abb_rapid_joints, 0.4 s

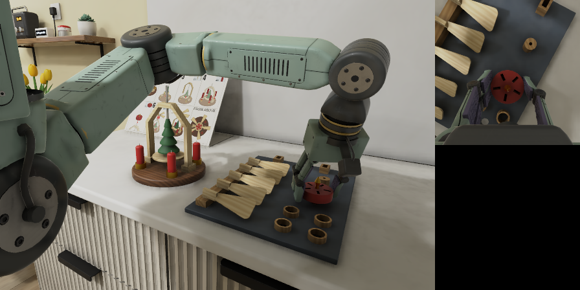R joints -11 114 86 111 85 96 61, 613 -300 42, 36 13 -92, 34 -94 0, 59. Torso joints 618. Base. Camera 101 -291 268, 89 35 -28, 37 -93 2
MoveAbsJ [-10.9,114.5,86.3,110.9,85.4,96.1,60.5], vmax, fine, tool0;
g_MoveTo 58.6;
Set_torso [618.1];
Set_base [0.0,0.0,0.0];

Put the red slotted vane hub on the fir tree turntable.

MoveAbsJ [-11.0,115.1,85.6,110.5,84.7,96.6,61.0], vmax, fine, tool0;
g_MoveTo 49.1;
Set_base [-0.1,0.1,0.0];
